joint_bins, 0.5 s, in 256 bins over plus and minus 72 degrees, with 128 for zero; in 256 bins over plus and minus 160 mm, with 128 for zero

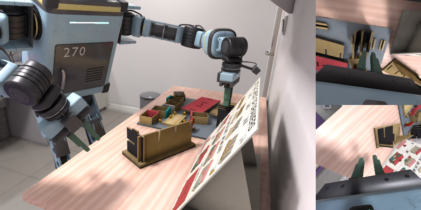R joints 91 57 -78 91 -72 64 -149, 529 -251 125, 5 57 -82, 8 81 58, 26. L joints 101 36 -80 67 80 -89 -135, 614 291 131, 0 0 -100, 24 -97 0, 13. Torso joints 444. Base. Camera 1037 -539 426, -65 68 -33, 72 70 3

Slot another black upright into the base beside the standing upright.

128 128 128 128 128 128 128 61 125 127 128 127 127 131 127 31 128 128 128 128
